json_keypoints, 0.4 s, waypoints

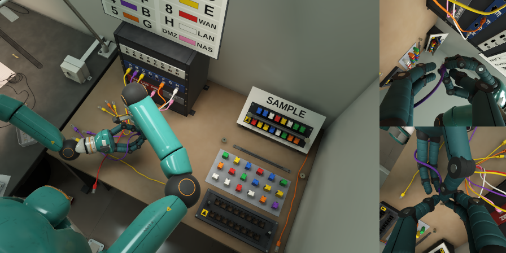R 510 -67 173, -1 0 -100, 69 72 -1, 7, tips 0 -13 145, 12 11 147, -12 10 147. L 491 -60 165, 68 -74 -2, 41 35 84, 25, tips 0 21 144, 12 -21 146, -12 -21 146. Base. Camera 161 -394 1171, 40 17 -90, 46 -89 3
{"right": {"points": [511.3, -67.0, 293.2, 500.9, -77.2, 173.3, 519.5, -57.8, 173.1], "thumb": [0.0, -13.4, 145.3], "index": [11.5, 10.8, 146.9], "middle": [-11.5, 10.4, 146.8]}, "left": {"points": [410.3, 28.6, 167.7, 500.5, -52.0, 183.8, 482.1, -67.7, 146.3], "thumb": [0.0, 20.8, 144.4], "index": [11.5, -20.7, 145.9], "middle": [-11.5, -21.0, 145.8]}, "base": [0.0, 0.0, 0.000]}

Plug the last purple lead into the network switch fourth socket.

{"right": {"points": [511.0, -66.6, 293.6, 503.0, -74.2, 173.7, 516.9, -59.8, 173.5], "thumb": [0.0, -4.3, 141.7], "index": [11.5, 1.8, 143.1], "middle": [-11.5, 4.1, 144.5]}, "left": {"points": [410.1, 29.4, 168.1, 501.5, -50.3, 186.5, 480.9, -67.9, 144.5], "thumb": [0.0, 23.7, 145.2], "index": [11.5, -23.5, 146.7], "middle": [-11.5, -23.3, 146.5]}}
